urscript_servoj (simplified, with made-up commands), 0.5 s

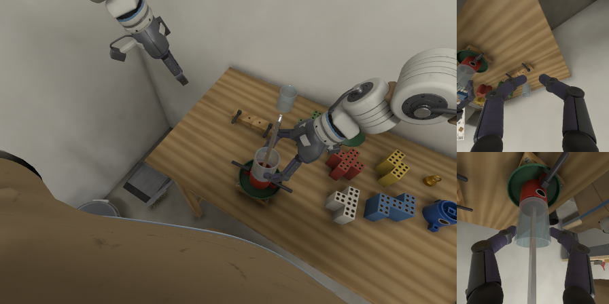R joints 94 11 -110 93 -39 19 -24, 330 34 139, -22 53 -82, -93 -38 1, 52, tips 0 -34 146, 0 34 146. L joints 120 56 -115 114 -64 8 19, 424 303 231, 26 -22 -94, 64 77 0, 20, tips 0 18 146, 0 -18 146. Torso joints 558. Base. Head 23 60. Camera 80 28 591, 46 20 -87, 39 -92 0
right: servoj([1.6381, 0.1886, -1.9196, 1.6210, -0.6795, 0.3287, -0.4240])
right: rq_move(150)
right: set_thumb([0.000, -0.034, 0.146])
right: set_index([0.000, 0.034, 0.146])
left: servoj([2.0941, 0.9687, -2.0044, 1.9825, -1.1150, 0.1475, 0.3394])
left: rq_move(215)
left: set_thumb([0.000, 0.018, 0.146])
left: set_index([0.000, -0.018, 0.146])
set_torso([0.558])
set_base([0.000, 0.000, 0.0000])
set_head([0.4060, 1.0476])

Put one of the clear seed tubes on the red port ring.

right: servoj([1.6257, 0.1848, -1.9265, 1.6113, -0.6745, 0.3222, -0.4333])
right: rq_move(158)
right: set_thumb([0.000, -0.035, 0.146])
right: set_index([0.000, 0.035, 0.146])
left: set_thumb([0.000, 0.019, 0.146])
set_base([0.000, 0.000, -0.0001])
